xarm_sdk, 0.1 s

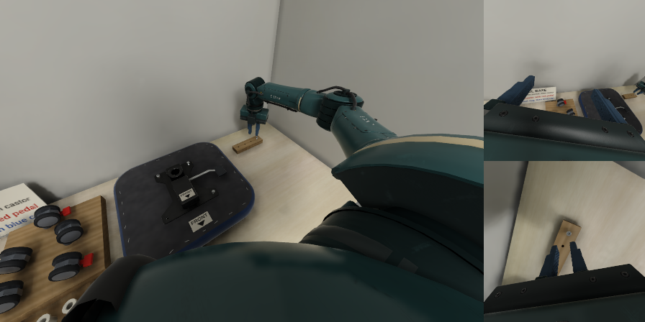R 578 -430 71, 6 -7 -100, -81 -59 -1, 23. L 400 389 515, 88 -25 -41, -30 -95 -7, 110. Base. Head -34 46. Camera 96 -44 519, 58 -38 -72, -55 -83 0
right.set_servo_cartesian([577.6, -429.7, 71.4, -179.6, -5.6, -53.9])
right.set_gripper_position(174)
left.set_servo_cartesian([400.1, 388.7, 515.5, -169.7, -65.6, -26.9])
left.set_gripper_position(850)
base.move(0.0, 0.0, 0.0)
head.move(-33.6, 46.3)

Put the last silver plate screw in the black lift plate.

right.set_servo_cartesian([577.6, -451.2, 67.4, -179.9, -6.2, -56.9])
left.set_servo_cartesian([400.1, 388.8, 515.4, -169.7, -65.6, -26.9])
head.move(-33.4, 46.3)
